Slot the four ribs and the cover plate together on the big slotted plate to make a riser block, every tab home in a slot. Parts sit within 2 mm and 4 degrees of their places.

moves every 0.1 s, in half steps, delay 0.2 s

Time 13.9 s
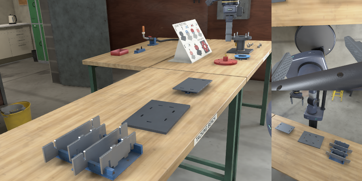C519 R592541522500600500532500595110e653468464

hold
B501502500
B502509500
B505518500
B507527500
B510536500
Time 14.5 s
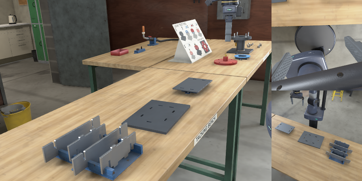C519 R591541520500600500532500595110e652468463

B512543500
B513549500
B515555500
B516559500
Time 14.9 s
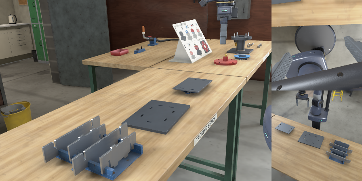C519 R581541505500600500532500595110e643468450

B517563500
B517565500
B518566501
B518565501
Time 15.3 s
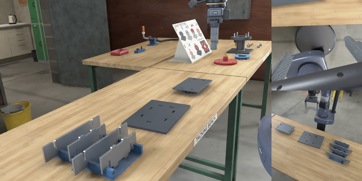C519 R566541482500600500532500595110e629468428

B517562500
B516561500
B515557500
B514551500
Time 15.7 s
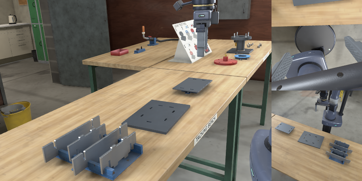C519 R549541457500600500532500595110e612468403

R501500503 B512543500
B510536500
B508529500
B506521500
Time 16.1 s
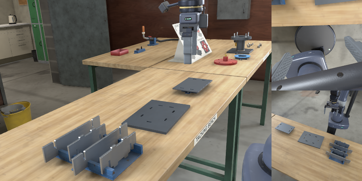C519 R537541438500600501532499595110e599468383

B503512500
hold
hold
hold
